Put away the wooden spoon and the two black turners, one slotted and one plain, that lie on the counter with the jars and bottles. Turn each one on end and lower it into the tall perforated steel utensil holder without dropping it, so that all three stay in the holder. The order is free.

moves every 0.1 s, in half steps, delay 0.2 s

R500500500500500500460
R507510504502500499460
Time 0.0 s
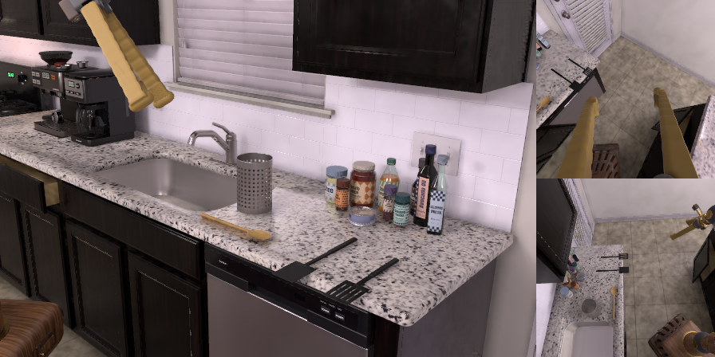C518 R448547500553584484494484401140

R522524510504500499460
R537542519505498496500
R548558530508498493460
R553570541510498493460
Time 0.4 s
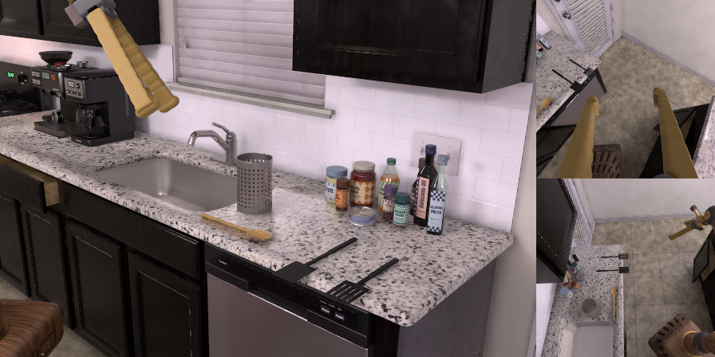C518 R451550501553584485494486401139

R555576547510498491460
R553580553511498488460
R548580559511500488460
R542578565509500489460
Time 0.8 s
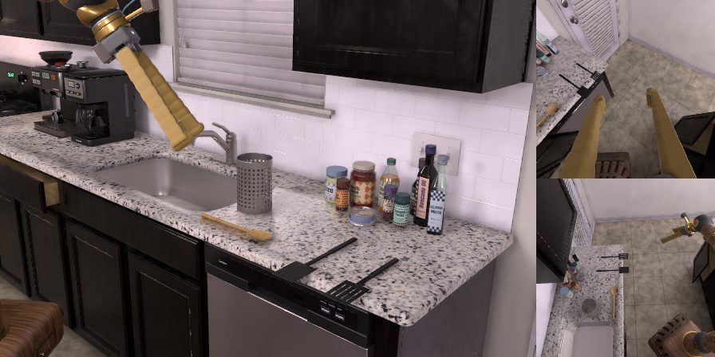C518 R462564509557582491494492400106

R537574570509500487460
R530574575508502485461
R525572578508502485500
R520570584509502487500
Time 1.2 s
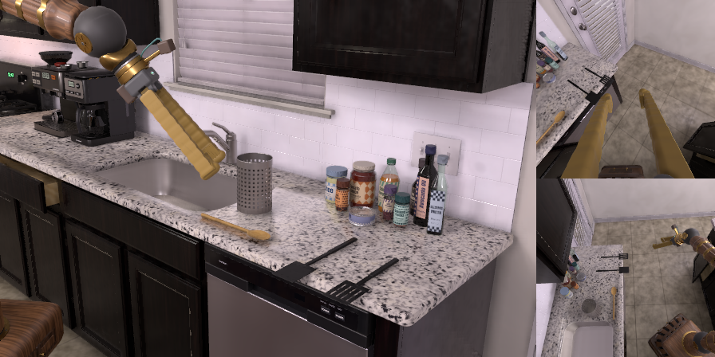C518 R472584525564576496493500400065

R516568585507504488500
R511564588507504488500
R506562592507504488500
R504560593505506488500
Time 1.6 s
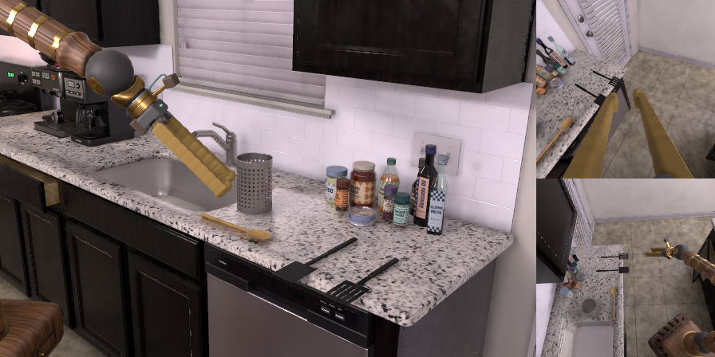C518 R477599543571570497490505401040

R502556595504506491500
R499552598504506493500
R496550601504506493500
R496538587504506493500
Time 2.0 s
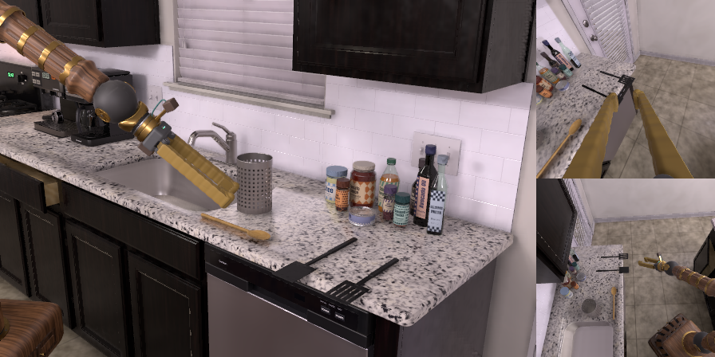C518 R477613563577564494485509401040

R497520561503504497500
R496510545502502499500
R495512541502502499500
R497512540502504499500
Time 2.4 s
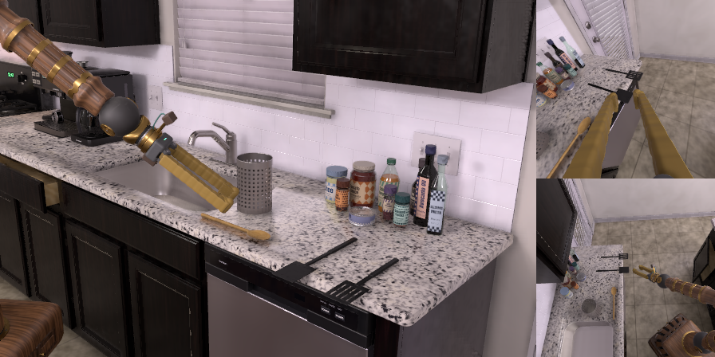C518 R476621578579561491481511402040

R497516547502504499500
R494524564500506500500
R492530579499508498500
R489534584500510500500
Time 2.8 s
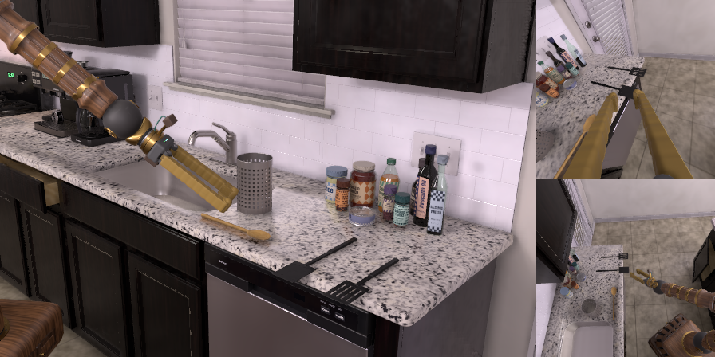C518 R475624588579560489477512403040

R489532584500510500500
R488530587500510500500
R488528589501510502500
R486528589501510502500
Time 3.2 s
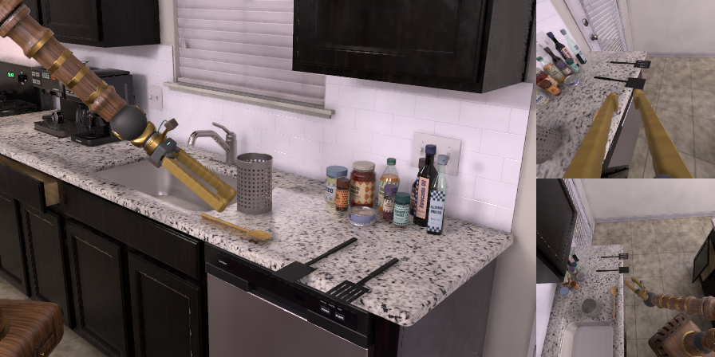C518 R473632606578559481469510406040

R485528592501510502500
R484528594499512502500
R483528599499514504500
R481530601499514504500
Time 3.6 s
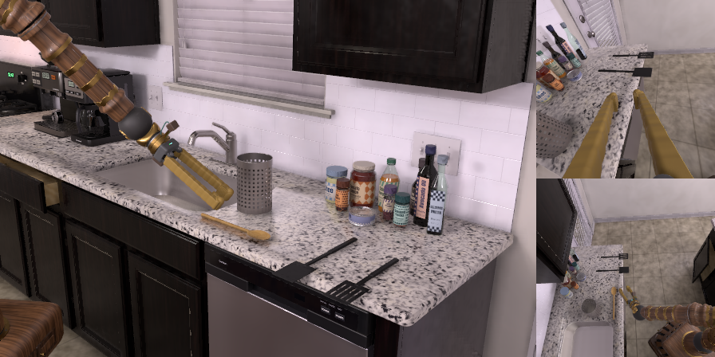C518 R469638626576560473460509409040

R481532601497516505500
R483536599497518505500
R487538591495522506500
R491538576495522506500
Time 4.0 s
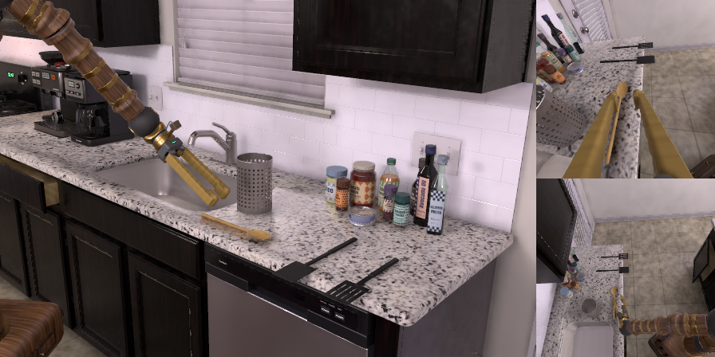C518 R465644648570561462449506414040

R495532547497518505500
R498522521499512502500
R502512508499506502500
R503504503499504502500
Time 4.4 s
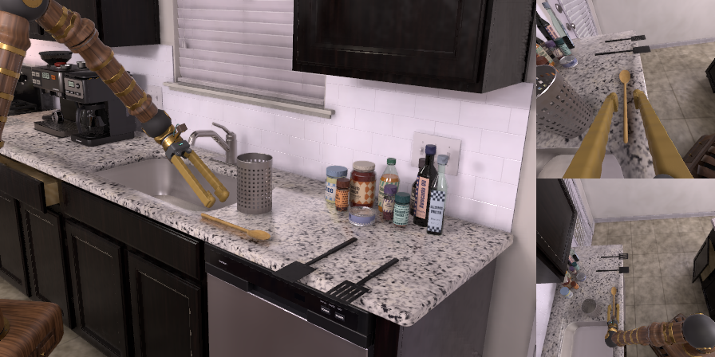C518 R463651662562561451437501422040

R501502502
R501502502
hold
hold
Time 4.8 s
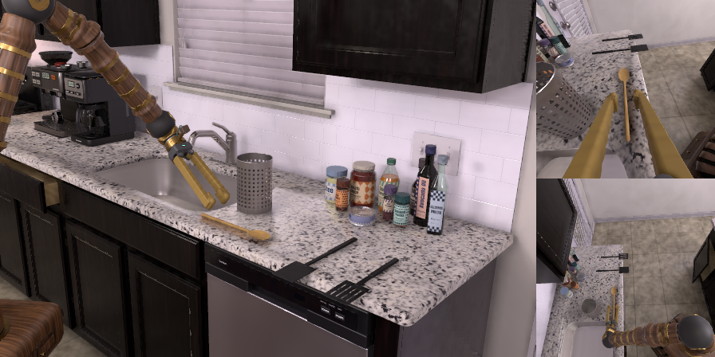C518 R463653663559562448434500425040

hold
R510512493500502500496
R519524486
R522536483499504498500
R521540486
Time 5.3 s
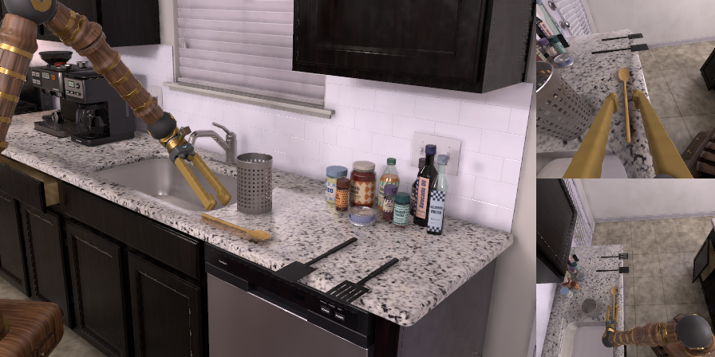C518 R464654663559562448434500425040

R514540492
R507532496
R501526498
R500520500
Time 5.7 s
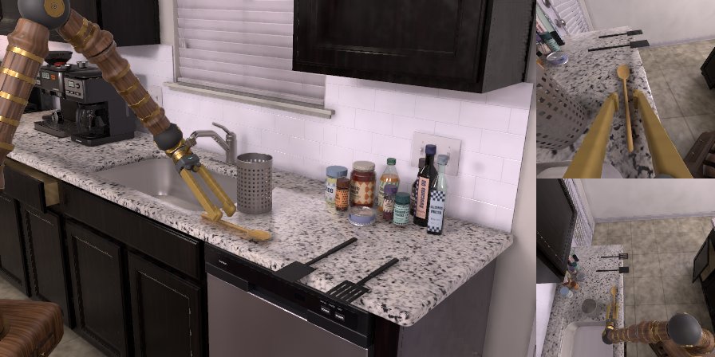C518 R468663660558561447432500426036

R500514500
R500512500
R500510500502500499490
R500510500502500499490
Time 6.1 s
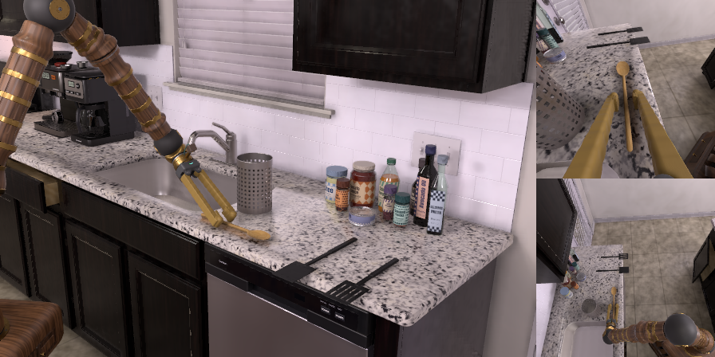C518 R468667660559561447433500426036

R500510500501500502490
hold
hold
hold
hold
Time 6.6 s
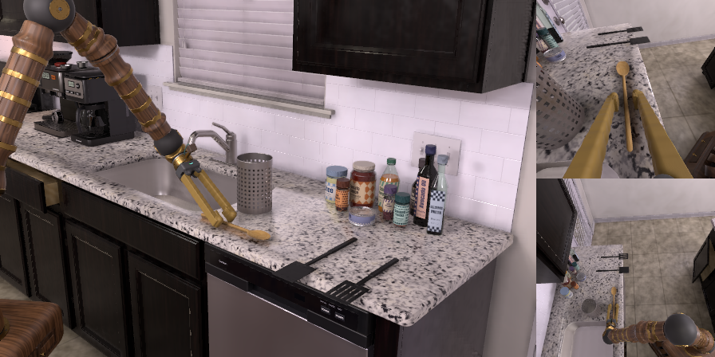C518 R468667660558561447433500426036

R499510498502500499482
hold
hold
hold
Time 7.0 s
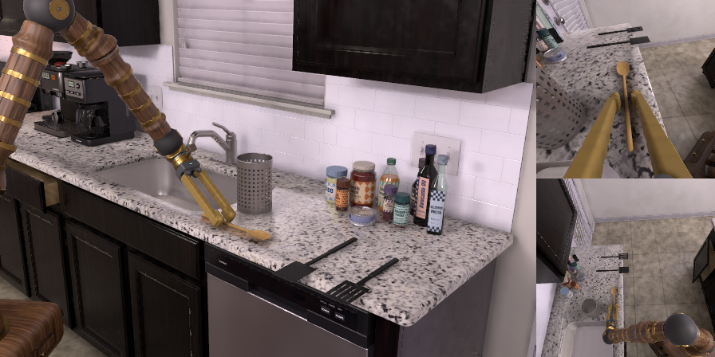C518 R468667660559561447433500426027

hold
hold
hold
hold
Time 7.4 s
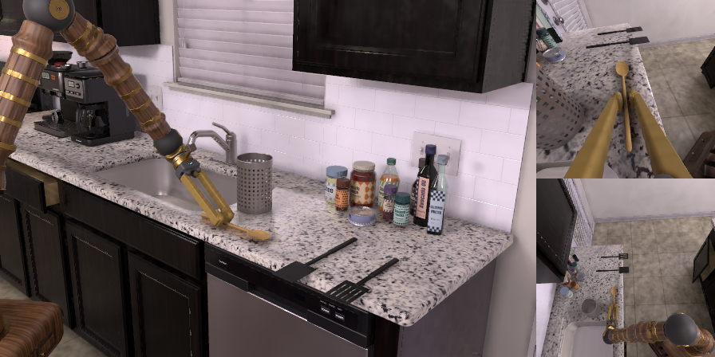C518 R468667659558561447432500426013

hold
R502510501500500500497
R504510499500496500500
R504510491502490499500
R503510480502482499500
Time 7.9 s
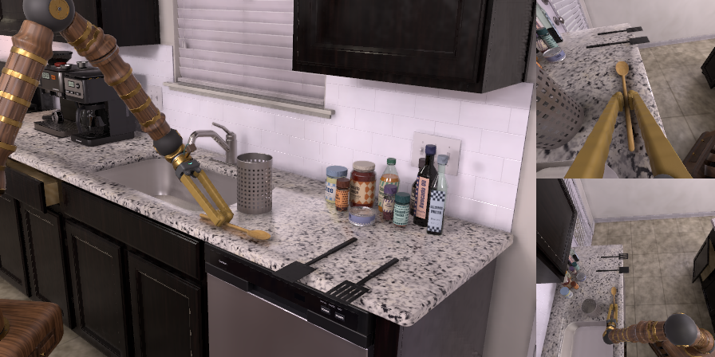C518 R468667659558561446432500426011

R501510468500474500500
R503510460500468500496
R505510453500464500509
R507510452500464500500
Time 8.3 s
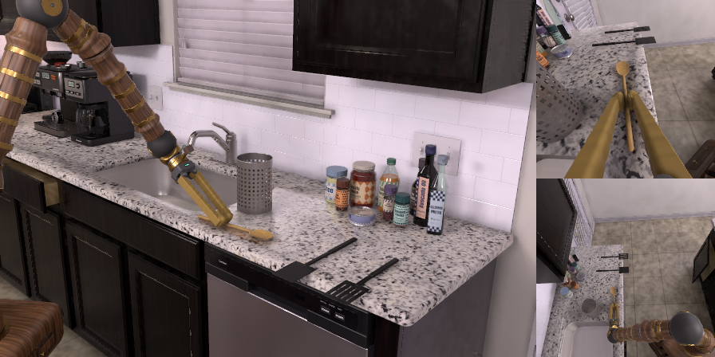C518 R468667658563561453440500420010

R507510452499462498500
R509510452499462498490
R513510451498462501509
R501500502499500498500
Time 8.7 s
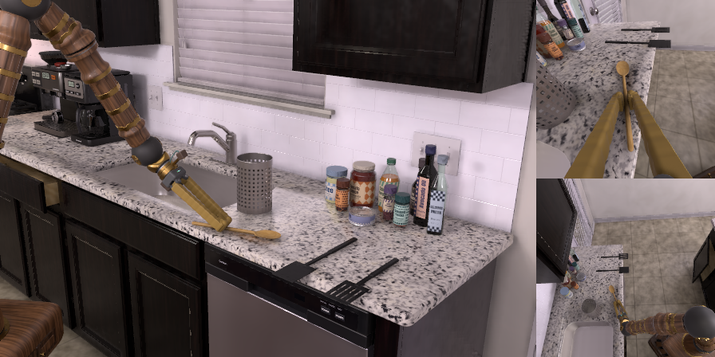C518 R468667649574561474466501406010

hold
hold
hold
hold
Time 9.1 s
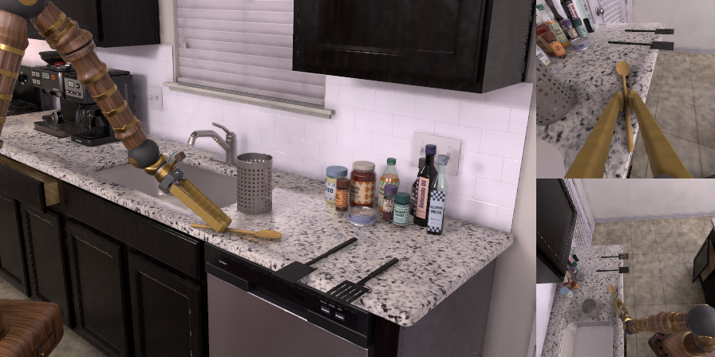C518 R469667648575561474468500405010

R501498496502496499500
R502498491500490500490
R504498486500484500500
R503498482500482500508
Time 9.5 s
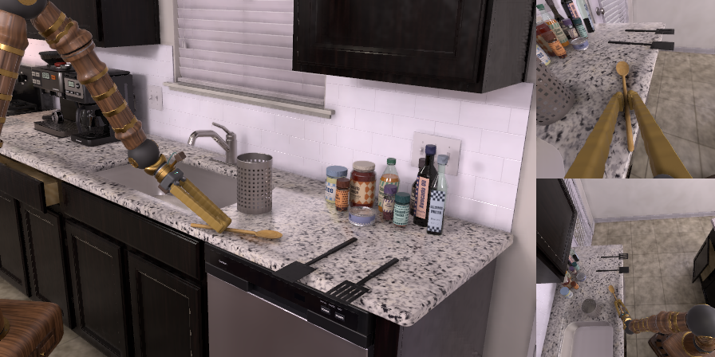C518 R469667648575561475468501405009

R502498479500480500500
R505498476500478500500
R507498475500478500500
R506498477500478500500
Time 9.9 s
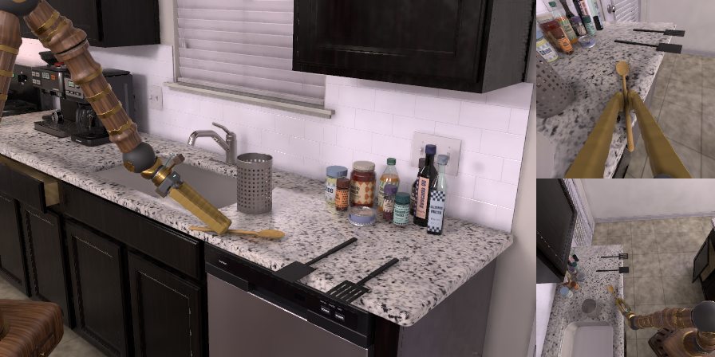C518 R469667644578561486481500402010

R505500480500478500500
R505500480500480500500
R506498484500486500500
R503498489500490500522
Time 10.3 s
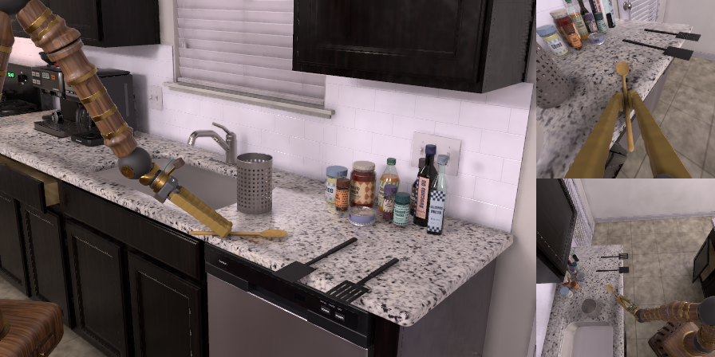C518 R471667639579561499498501400010

hold
hold
hold
R502500499
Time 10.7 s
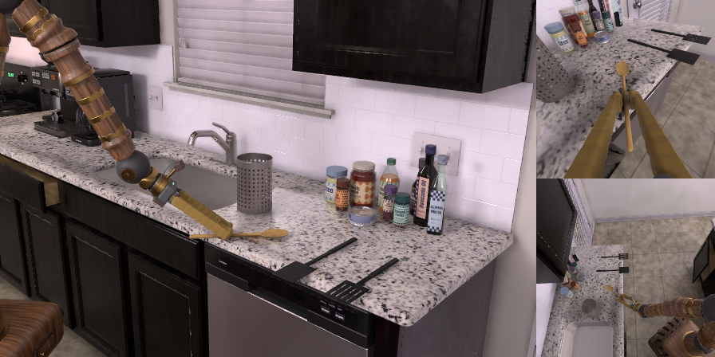C518 R471667636579561506507501400022

hold
hold
R496500499499500504500
R489500499499500511500
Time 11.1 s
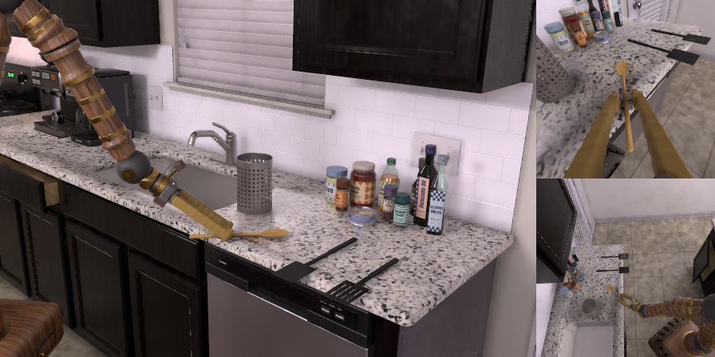C518 R472667636579561506506501400032

R479498498499500517500
R466498497500500521500
R456498498499500519500
R449504498499500517500
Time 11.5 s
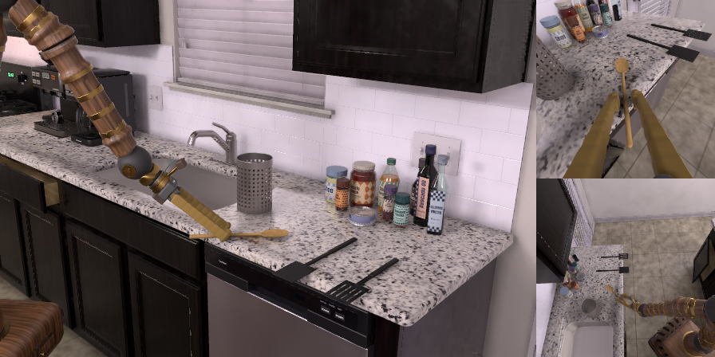C518 R469667636574567505506500400032

R447506497499498513500
R449510496500498508500
R460514497500500506500
R475514499
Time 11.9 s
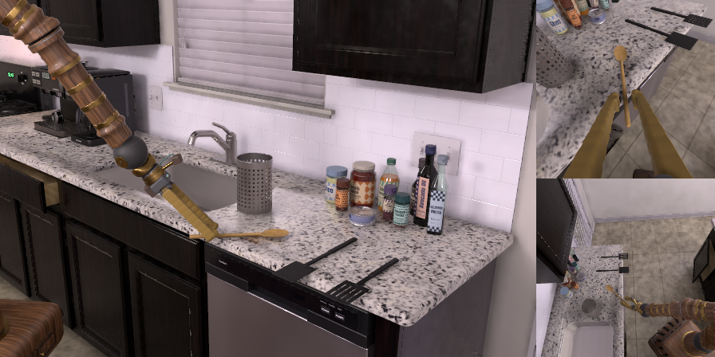C518 R459667635566575505507501400032

R487510499
R496506499
R498502499
hold
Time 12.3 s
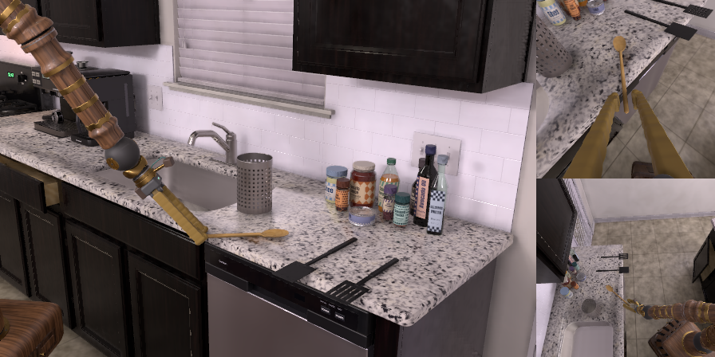C518 R453670635564577505507500400032

hold
hold
R500500500500500500478
hold
hold
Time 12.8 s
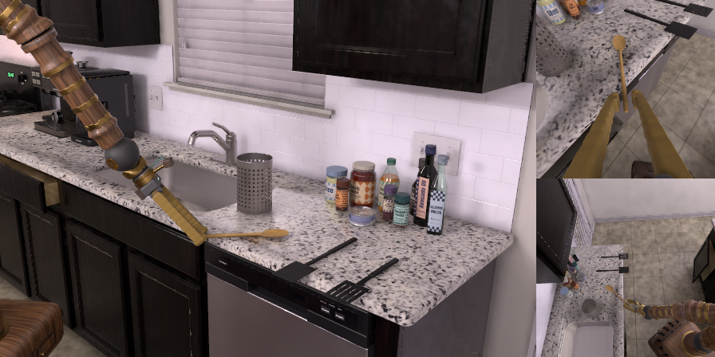C518 R452670635564577505507501400032

hold
hold
hold
hold
hold
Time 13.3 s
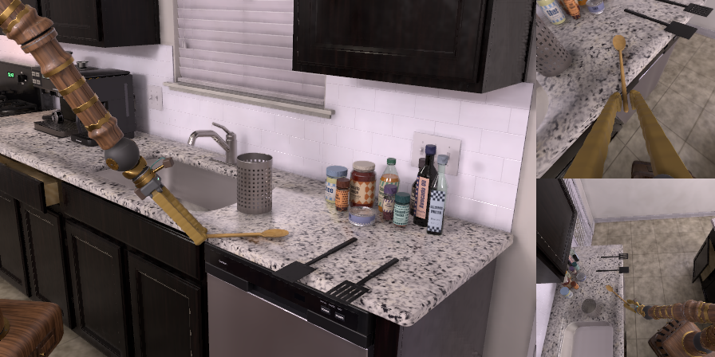C518 R452670635564577505507501400017

hold
hold
R506480500502496499500
R513456502501490498500
R521432507501482498500
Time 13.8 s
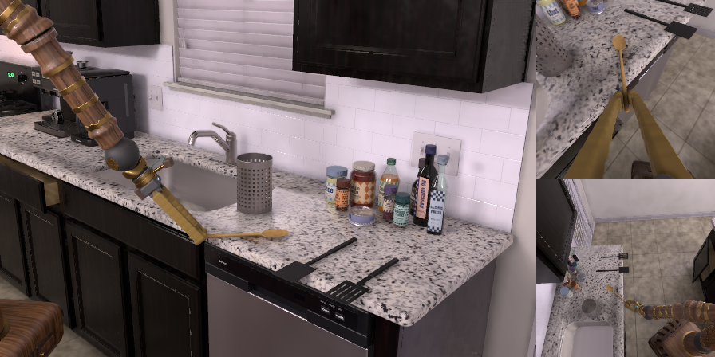C518 R452670635564577505507501400011

R527414509503478497500
R532402510503476497500
R534396511503474495500
R535392513503474495500
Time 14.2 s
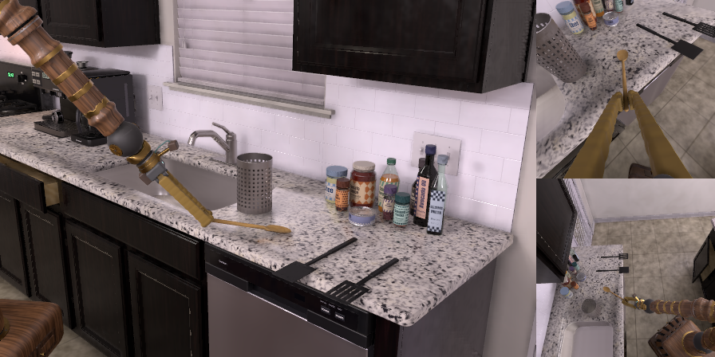C518 R457654636564576515521503402012

R535390515503474495500
R536390517503474495500
R536394517503474495500
R536394517503474495500
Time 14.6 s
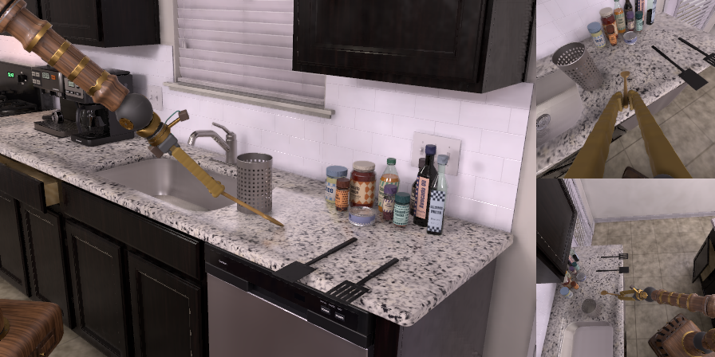C518 R464634638562574527537503407012

R536392517504474493500
R536394517504472493500
R534396517503472495500
R534396517503474495500
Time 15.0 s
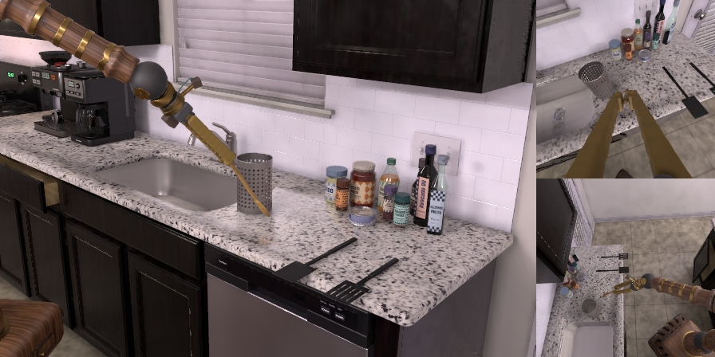C518 R473609642556571542557503418011

R533396522505474494500
R532398524505472494500
R531400528505470494500
R528402540505468494500
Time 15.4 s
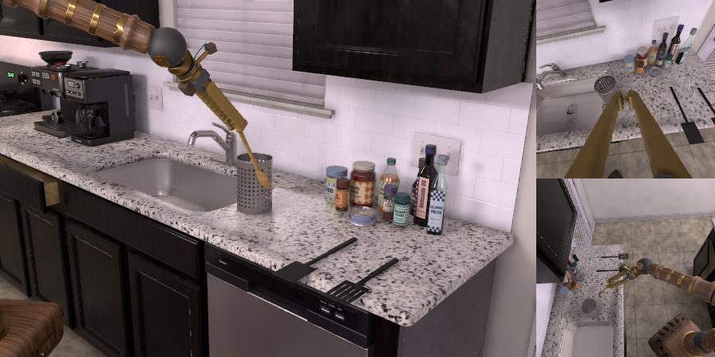C518 R480586647548569554573502431011

R524408553505466494500
R518424570505464494500
R513442582505462496500
R509460589505464496500
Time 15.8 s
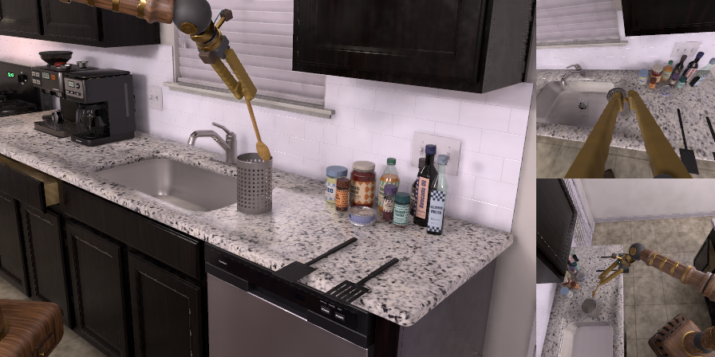C518 R485565656536567565587501451011

R507474588505466496500
R505486569506476498500
R504496549506484500500
R503498526
